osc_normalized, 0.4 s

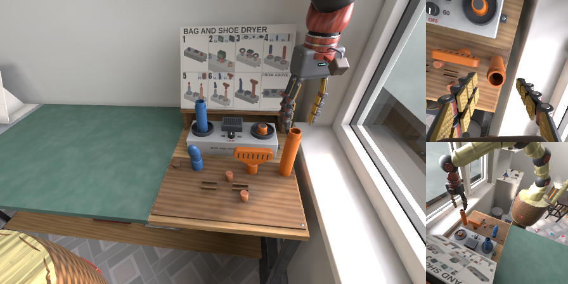R 681 -367 201, 0 0 -100, 54 -84 0, 63. Base. Camera 182 -359 517, 67 34 -66, 42 -91 -5

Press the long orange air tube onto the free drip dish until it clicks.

[-0.010, -0.006, -0.151, 0.000, 0.000, 0.000, 0.05, 0.000, 0.000, 0.000]
